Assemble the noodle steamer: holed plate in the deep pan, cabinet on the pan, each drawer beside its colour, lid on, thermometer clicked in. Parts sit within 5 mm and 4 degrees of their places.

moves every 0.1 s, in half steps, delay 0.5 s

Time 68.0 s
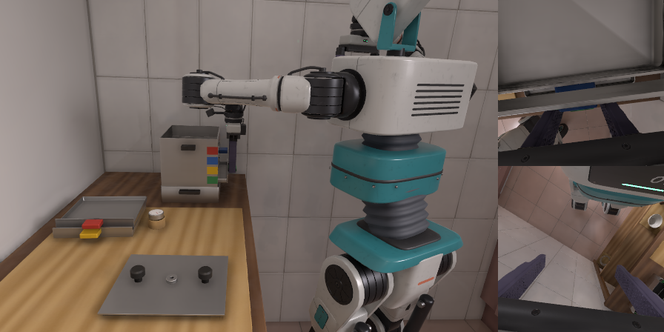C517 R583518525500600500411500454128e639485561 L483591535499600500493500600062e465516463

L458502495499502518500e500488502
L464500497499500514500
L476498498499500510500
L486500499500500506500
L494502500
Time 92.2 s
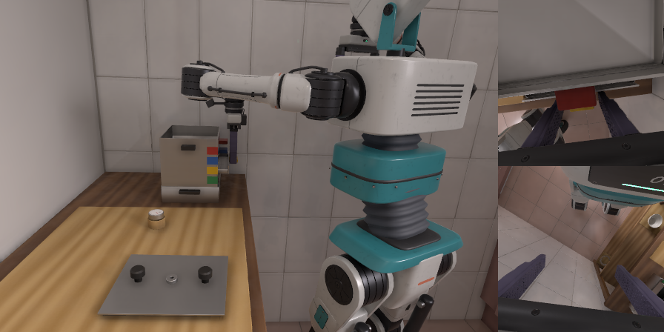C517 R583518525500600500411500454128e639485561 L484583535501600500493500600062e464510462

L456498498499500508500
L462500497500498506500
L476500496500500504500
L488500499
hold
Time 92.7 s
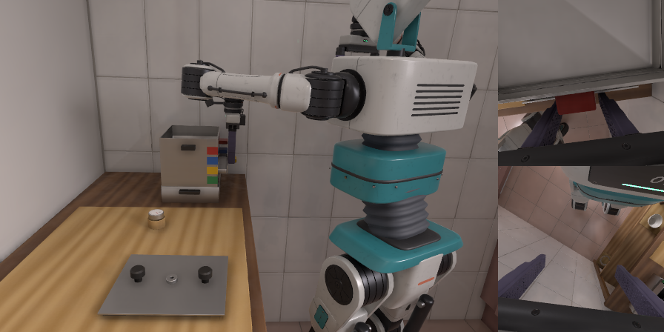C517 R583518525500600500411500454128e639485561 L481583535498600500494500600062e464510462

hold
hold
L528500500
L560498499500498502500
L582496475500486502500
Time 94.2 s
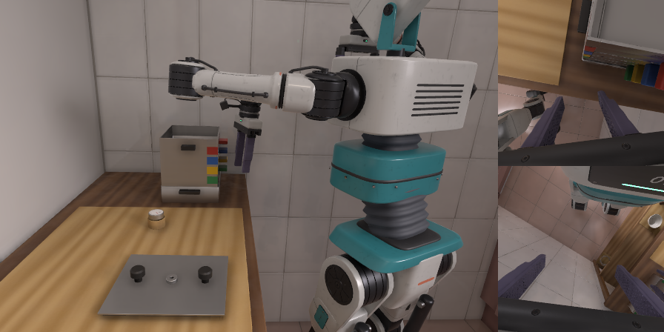C517 R583518525500600500411500454128e639485561 L492583502490599497455499589062e459509441

L433508390496470502500
L435508390496470502500e561516389
L439508389496468502500e565516399
L443508387496468504500e570514411
L445508385496470504500e573512422
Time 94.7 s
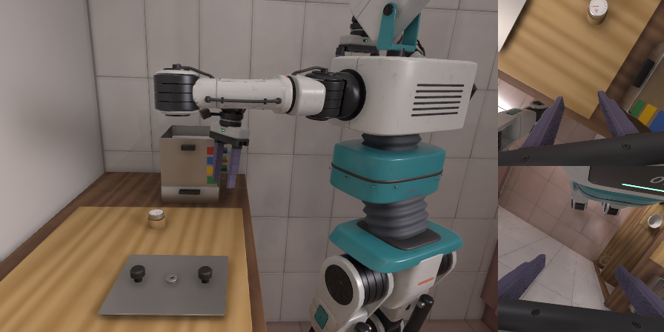C517 R583518525500600500411500454128e639485561 L476585471491599491429499570062e464513404

L449510385496470502500e572510432
L453512384496468502500e569506444
L454512382496466502500e564502453
L455514384496466502500e553500466
L459518384496466502500e544504476
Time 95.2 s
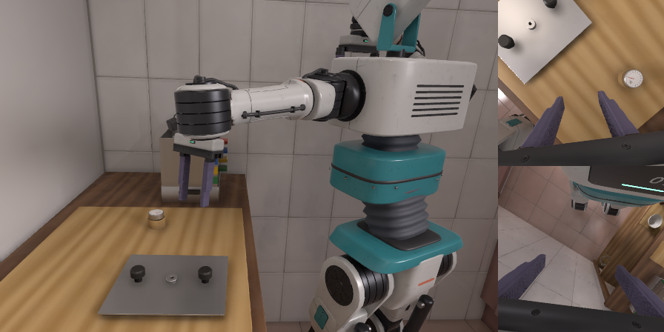C517 R583518525500600500411500454128e639485561 L459587440493599486412500547062e483517377

L463520391496464502500
L469522411496468502500
L477520436496474502500
L489512467496484502500
L497502490
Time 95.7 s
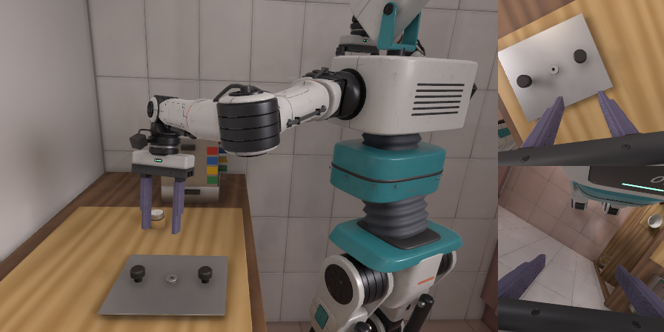C517 R583518525500600500411500454128e639485561 L447591408498598482401501516062e500518365

hold
hold
L500526500
L500550500e496516504
L500554500
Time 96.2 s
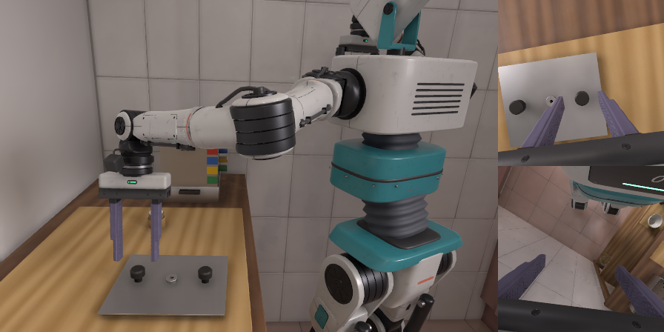C517 R583518525500600500411500454128e639485561 L443595393501598479400500496062e502518363

L498542500
L500522500
hold
L500500500
hold
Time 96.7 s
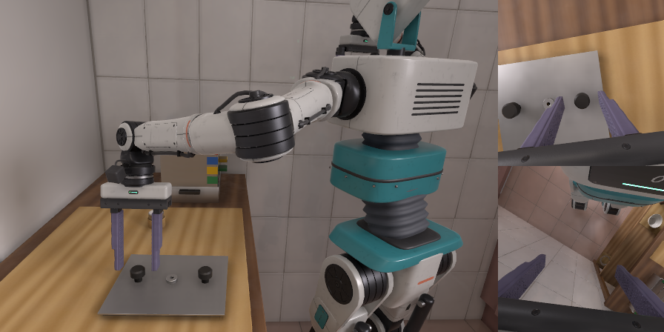C517 R583518525500600500411500454128e639485561 L443603393501598479400500497062e501520364

L500500498500500500460
L500500500500500500460
L500500500500500500460
hold
L500500500500500500460
L500500500500500500470
L500494500
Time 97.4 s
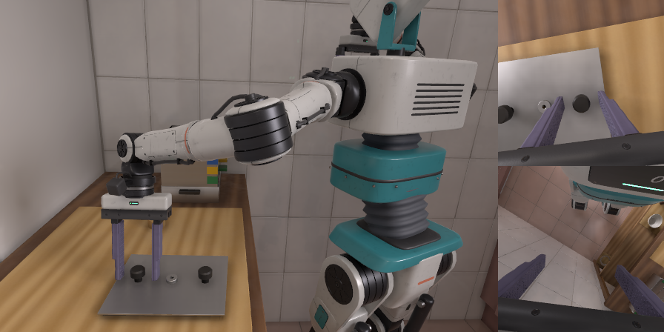C517 R583518525500600500411500454128e639485561 L443606393501598479400500497062e501521364

L500468500
L496438504500504500500
L472422528500520498500e481490508
L443426553498538498500e443492531
L429442582496548498500e424488546
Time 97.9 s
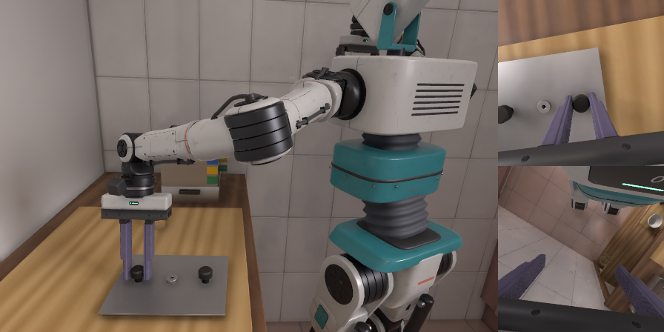C517 R583518525500600500411500454128e639485561 L442606393500598479400500497029e501520364

L432458599498550498500e419488557
L445466610498550500500e427492560
L460466615498548500500e435492561
L476460618498546500500e441492563
L490450620498544500500e447494564
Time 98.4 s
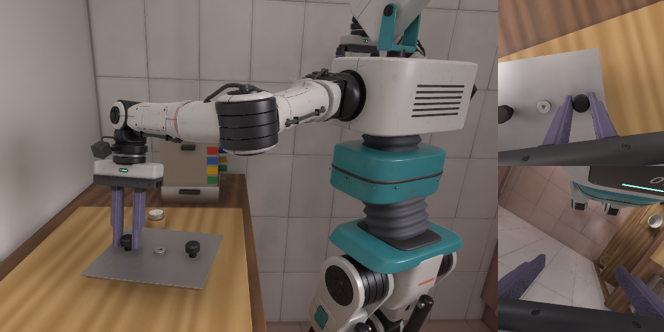C517 R583518525500600500411500454128e639486560 L432589403496598479402501521029e492517369

L503438613498540500500
L513428605498536500500
L518420598498532500500
L520416594498528500500
L522414592500524500500
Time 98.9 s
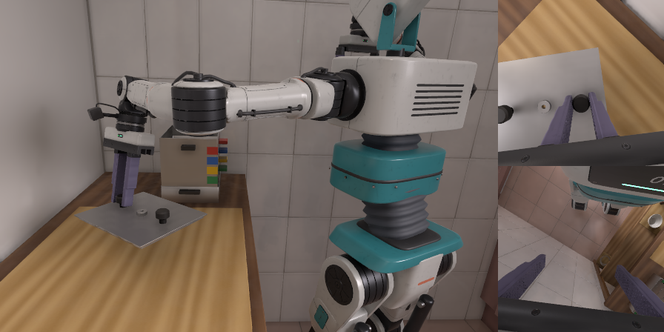C517 R583518525500600500411500454128e639485561 L422578435487597480422502562029e474515386

L524416592500524500500
L528422597498522500500e477464586
L530428601498522500500e483448589
L529442609498522502500e490448592
L530464617498522500500e498450596
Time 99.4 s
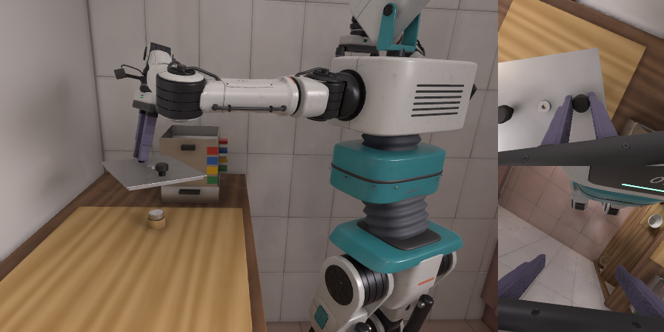C517 R583518525500600500411500454128e639485561 L427556462481597484443502582029e464511405

L528482623500522500500e508442595
L526490625500522500500e516448596
L528494623500522502500e522464602
L528500625500522502500
L526504625500522502500
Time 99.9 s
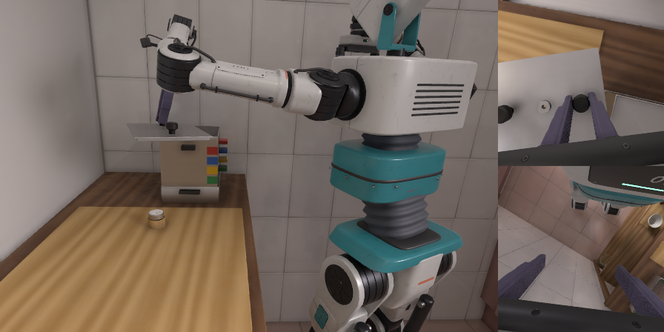C517 R583518525500600500411500454128e639485561 L435540491478597487462504592029e460499430

L524506618500522500500
L520506598500520502500
L514506571500516502500
L507504537
hold
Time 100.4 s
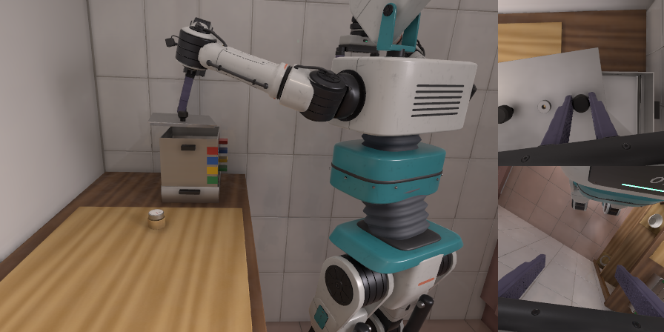C517 R583518525500600500411500454128e639485561 L442539526475597492482504598029e467490458

hold
L500498498498500500500
hold
hold
L500520522
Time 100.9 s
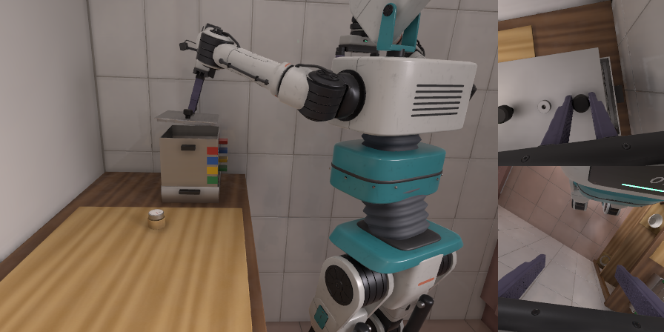C517 R583518525500600500411500454128e639485561 L445540542474596495493504600029e474490472

L501540542498502500500
L503542538
L500530520
L500518506
L502512500
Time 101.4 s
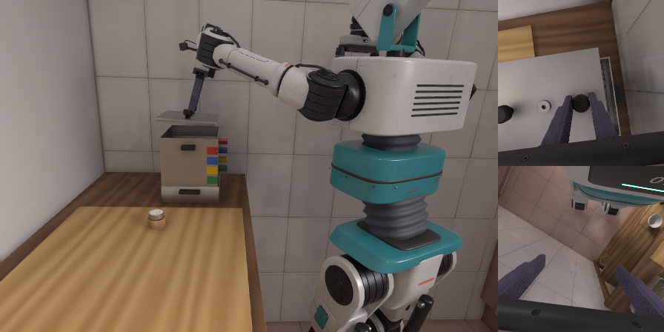C517 R583518524500600500411500454128e639485561 L445542544474596495493504600029e475491475

L508506505
L509502509
L507500507
L504502500500500498500
L502506500504500496500
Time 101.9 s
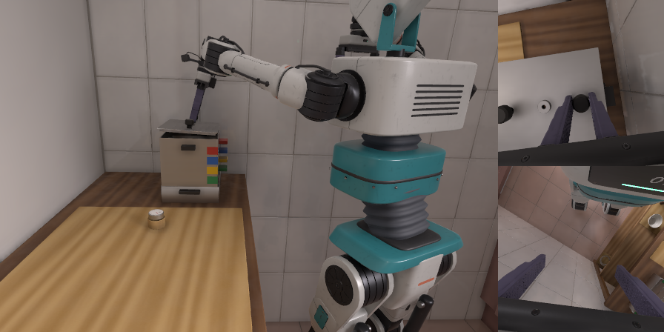C517 R583518525500600500411500454128e639485561 L445550549474596495494504600029e477495480

L502508500504500494500
L502508498505500492500
L500508498
L500504498500500496500
L498500496
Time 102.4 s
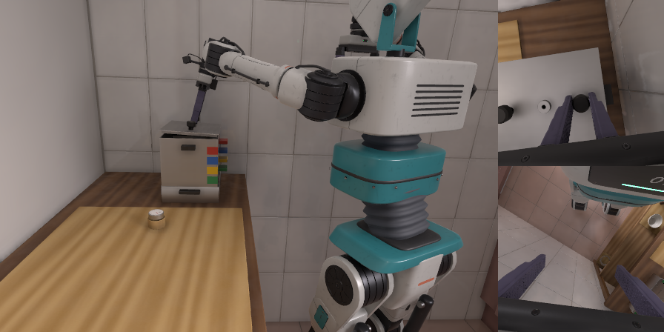C517 R583518525500600500411500454128e639485561 L446552550475597496494502600029e477496480

L498498496500500500500
hold
hold
L500498500
L500500500500500500540
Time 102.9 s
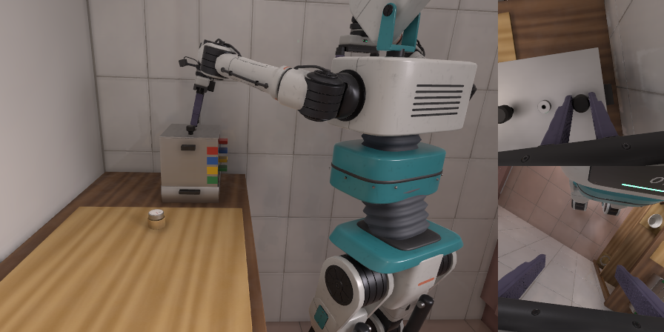C517 R583518525500600500411500454128e639485561 L446554550479598499494500600029e475497478

L500500498500500500540
L500500498500500500540
L500500500500500500540
L500500500500500500528
hold
L500496500
L500468498
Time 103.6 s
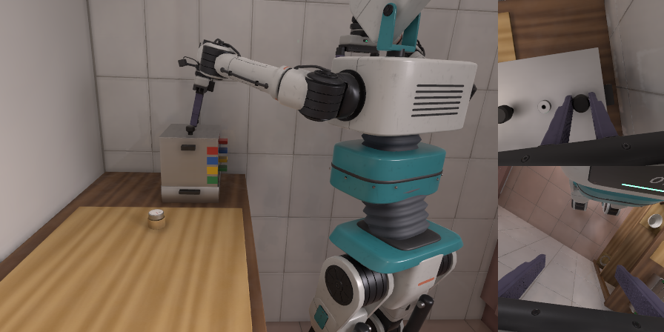C517 R583518525500600500411500454128e639485561 L446554550479598499494499600033e475497477

L501438488
L498434450500500498500
L492446405500502494500
L488466379501502492500
L489482369499500492500
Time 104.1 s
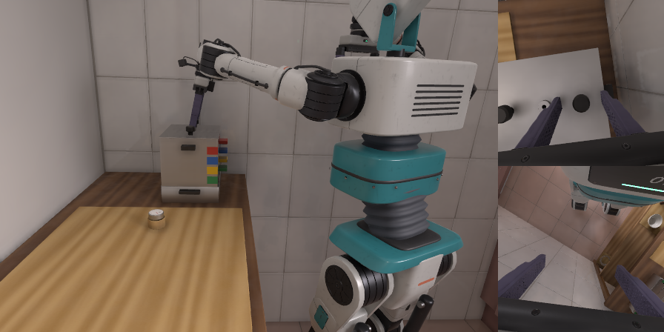C517 R583518525500600500411500454128e639485561 L446553550479598499494500600072e475496477

L491496369499500492500e462512374
L489508369499500492500e472522375
L489524369499500492500e482534380
L486538374499502492500
L486556382497502492500
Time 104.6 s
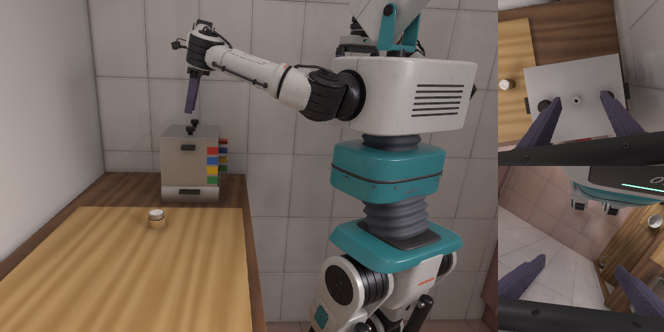C517 R583518524500600500411500454128e639485561 L444539529482598500495499600072e464492453

L487572391497500492500
L486586403499500492500
L485596412499500494500
L484604424499500494500
L486610433499500494500
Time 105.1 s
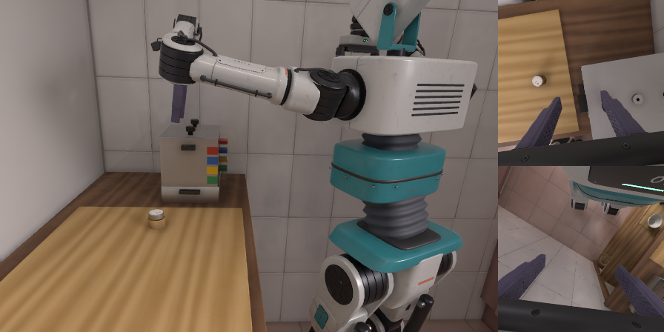C517 R583518525500600500411500454128e639485561 L441544494489599501496499600072e460502420

L487614441500500494500
L488610449500502494500e521518466
L489592459500502494500e514514481
L492568473500500496500
L495534488
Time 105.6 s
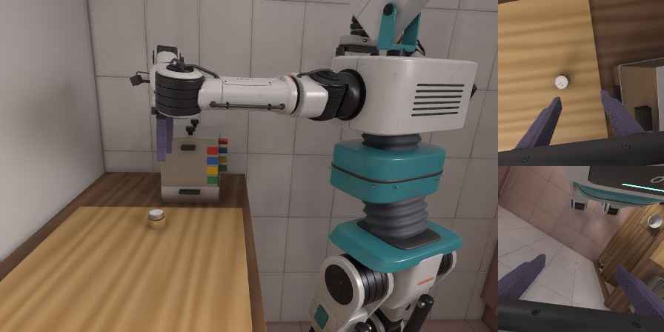C517 R583518525500600500411500454128e639485561 L437570470495600500496500600072e467514398

L498510496
hold
hold
hold
L500520500
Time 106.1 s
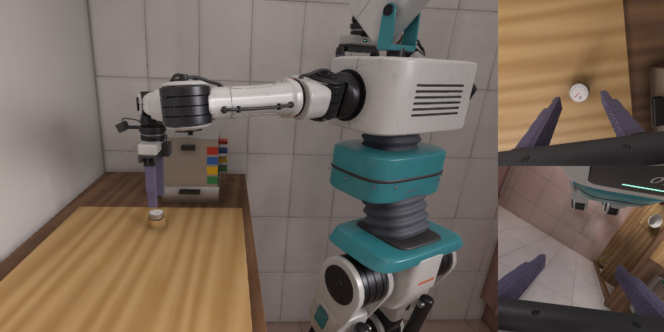C517 R583518525500600500411500454128e639485561 L434595458500600500497500600072e470516393

L500540498
L498544496
L498534498
L500518500
hold
hold
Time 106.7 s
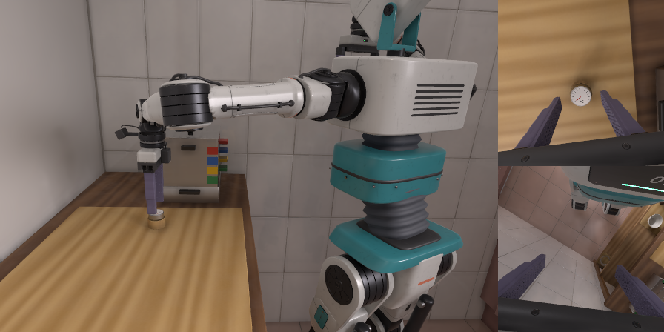C517 R583518525500600500411500454128e639485561 L434599458500600500497500600072e469516394

L500500500500500500460
L500500500500500500460
L500500500500500500460
hold
L500500500500500500460
L500500500500500500490
L500494500500500500490
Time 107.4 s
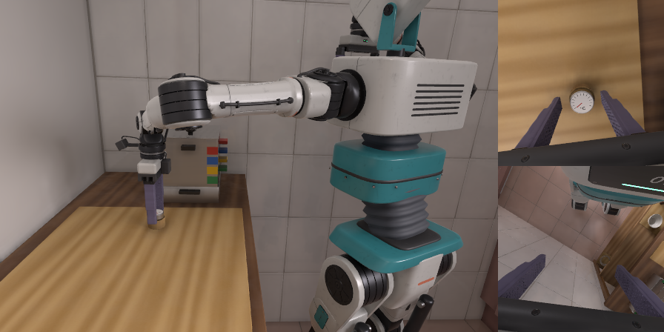C517 R583518525500600500411500454128e639485561 L434604458500600500497500600072e469516395

L500470500500500500490
L502438502500504500500
L505410516500518500500
L509394535500534500500
L512390549498544500500
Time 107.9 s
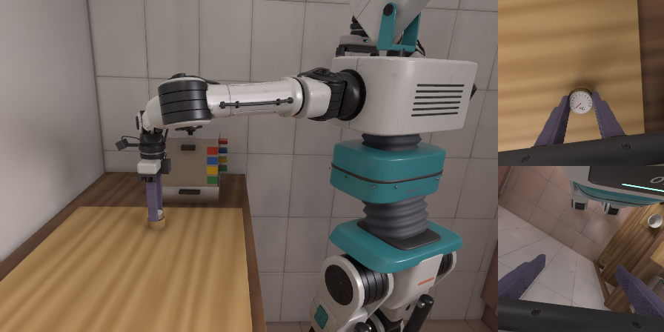C517 R583518525500600500411500454128e639485561 L434603458500600500497500600040e469516394

L515392557498548498500
L517396566500550498500
L518400570500548500500
L518402576500548500500e478458574
L517408582500548500500
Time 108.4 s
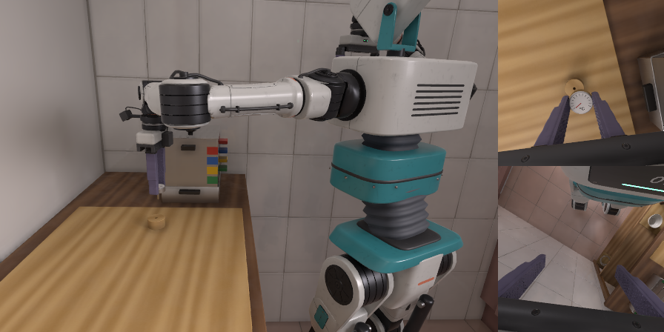C517 R583518525500600500411500454128e639485561 L436579464499600500519500598040e468514396

L519414588500548500500
L520426594500550500500
L517438604500552500500
L517454612500552500500
L516474616502554502500
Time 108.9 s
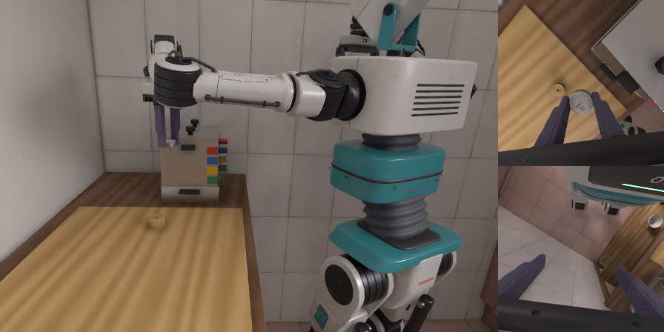C517 R583518525500600500411500454128e639485561 L440554482500600500558500582040e462508411

L517490614502554502500
L513506605502552500500
L510522591502548500500
L503542554502532502500
L498552520
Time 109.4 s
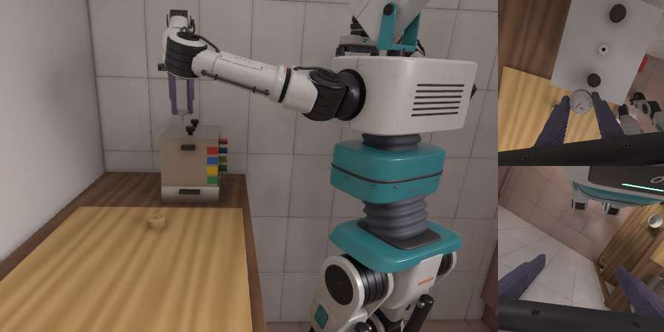C517 R583518525500600500411500454128e639485561 L445537510501600499589499545040e461495439

L498536502502502500500
L498514498e497502492
Le500494494
hold
hold
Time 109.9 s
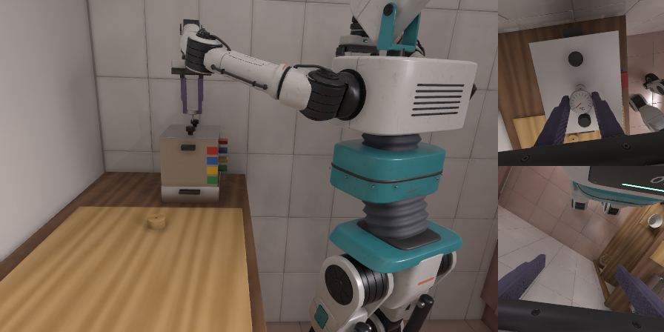C517 R583518525500600500411500454128e639485561 L448544532500600499600500507040e467495462

L500504502
L500508502
L500516502
L500522500
L500524500
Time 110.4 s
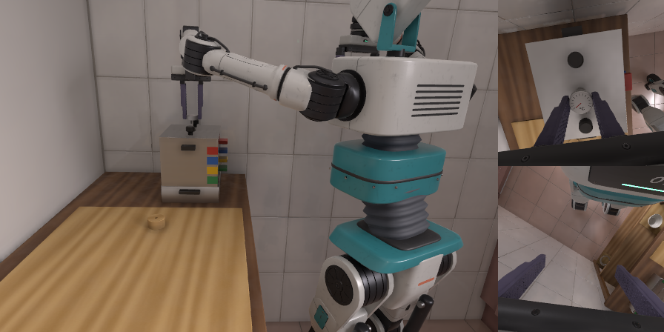C517 R583518525500600500411500454128e639485561 L448546532500600500600500506040e467494461

L500522500
L500526500
L500530500
L500530500
L500534500
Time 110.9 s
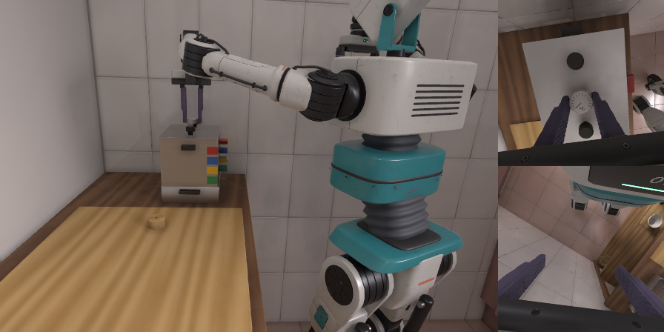C517 R583518525500600500411500454128e639485561 L448550533500600500600500507040e466496461

L500532500
hold
L500514500
L500504500
L500502500
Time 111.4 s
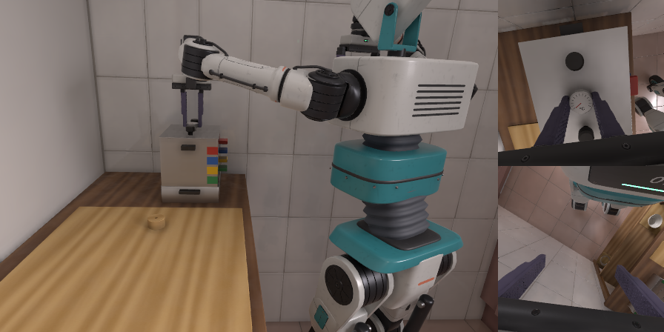C517 R583518524500600500411500454128e639485561 L448553533500600500600500507040e465498460

hold
hold
hold
L500502500500500500540
hold
hold
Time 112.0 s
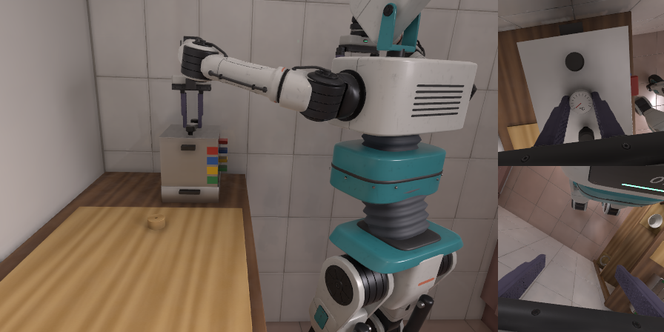C517 R583518525500600500411500454128e639485561 L448553533500600500600500507040e465498461

hold
hold
hold
L500494498
L507472493
L515448483
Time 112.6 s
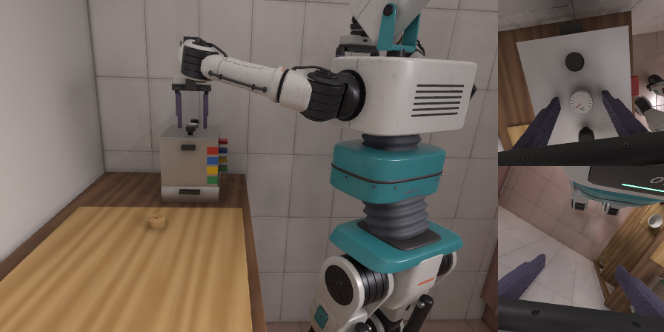C517 R583518525500600500411500454128e639485561 L448554533500600500600500507080e465498461

L538440459
L560444433
L571452418
L571458420
L560468433
L544476451e497494462
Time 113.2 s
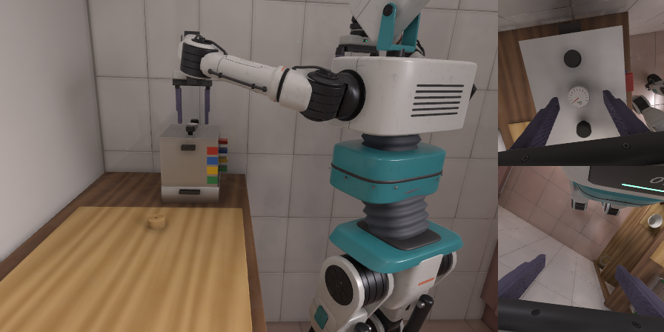C517 R583518525500600500411500454128e639485561 L450546530500600500600500507080e464495456

L524488474e499494482
Le500496496
hold
hold
hold
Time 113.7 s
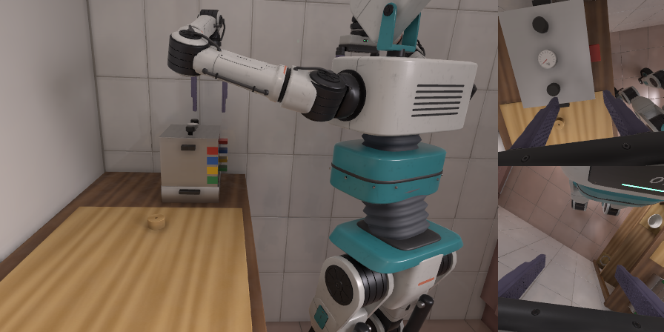C517 R583518525500600500411500454128e639485561 L467534510499600501600501507080e462493439

hold
hold
hold
hold
hold
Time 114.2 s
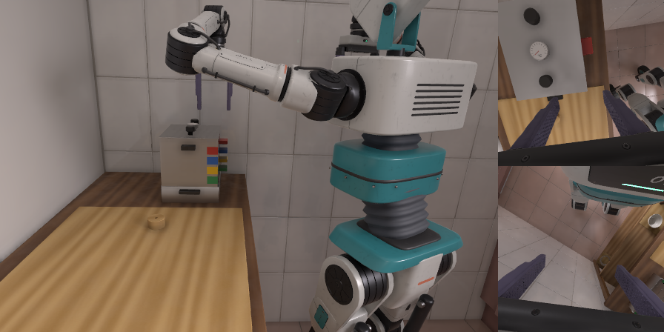C517 R583518525500600500411500454128e639485561 L469534508500600500600500507080e462493438

hold
hold
hold
hold
hold
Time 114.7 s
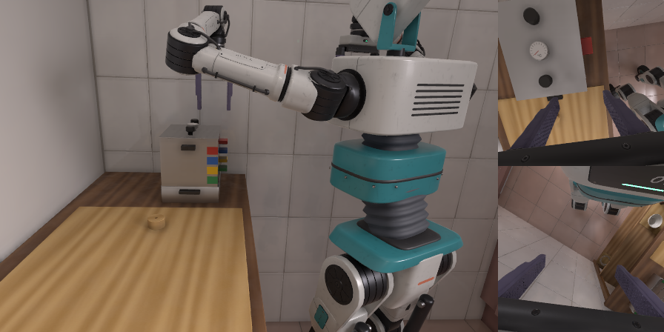C517 R583518525500600500411500454128e639485561 L469534508500600500600500507080e462493439

hold
hold
hold
hold
hold
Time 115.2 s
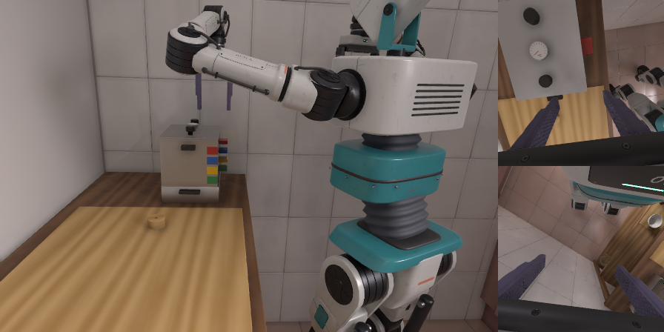C517 R583518525500600500411500454128e639485561 L469534508500600500600500507080e462493439

done
